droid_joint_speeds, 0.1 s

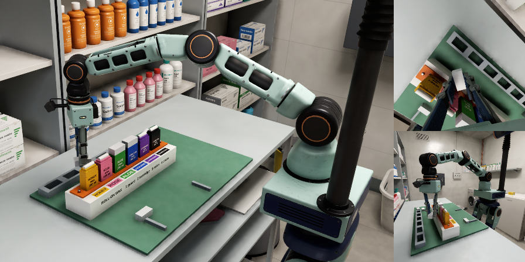R joints -8 62 30 51 -28 72 -22, 657 233 132, 1 0 -100, 82 -58 1, 24. Torso joints 435. Base. Camera -249 1133 847, 44 -78 -44, -85 -52 6

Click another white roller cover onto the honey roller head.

[0.06, -0.30, 0.14, 0.40, -0.06, -0.06, -0.49, 0.99, 0.000, 0.000, 0.000, 0.00]
